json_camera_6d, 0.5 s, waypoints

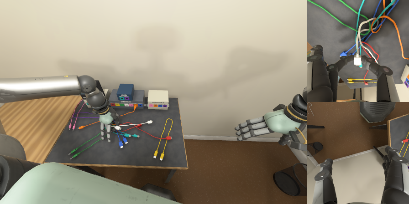R 414 136 446, 0 67 74, -97 -19 17, 126, tips 0 -75 145, 23 74 147, 0 74 147, -23 74 147. L -225 146 687, 15 70 70, 37 -70 61, 14, tips 0 16 144, 23 -89 140, 0 -15 146, -23 -88 140. Base. Camera 699, 0 -67 -75
{"right": {"position": [0.414, 0.136, 0.446], "rotation": [-0.255, 0.721, -0.645, -0.967, -0.189, 0.171], "gripper": 0.126, "thumb": [0.000, -0.075, 0.145], "index": [0.023, 0.074, 0.147], "middle": [0.000, 0.074, 0.147], "ring": [-0.023, 0.074, 0.147]}, "left": {"position": [-0.225, 0.146, 0.687], "rotation": [-0.916, -0.166, 0.365, 0.371, -0.697, 0.614], "gripper": 0.014, "thumb": [0.000, 0.016, 0.144], "index": [0.023, -0.089, 0.140], "middle": [0.000, -0.015, 0.146], "ring": [-0.023, -0.088, 0.140]}, "base": [0.000, 0.000, 0.000]}

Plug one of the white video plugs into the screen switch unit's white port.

{"right": {"position": [0.414, 0.137, 0.445], "rotation": [-0.255, 0.720, -0.645, -0.967, -0.189, 0.171], "gripper": 0.126, "thumb": [0.000, -0.075, 0.145], "index": [0.023, 0.074, 0.147], "middle": [0.000, 0.074, 0.147], "ring": [-0.023, 0.074, 0.147]}, "left": {"position": [-0.213, 0.100, 0.728], "rotation": [-0.838, 0.509, -0.199, -0.523, -0.643, 0.560], "gripper": 0.000, "thumb": [0.000, 0.000, 0.137], "index": [0.023, -0.086, 0.142], "middle": [0.000, 0.010, 0.133], "ring": [-0.023, -0.080, 0.145]}, "base": [0.000, 0.000, 0.000]}
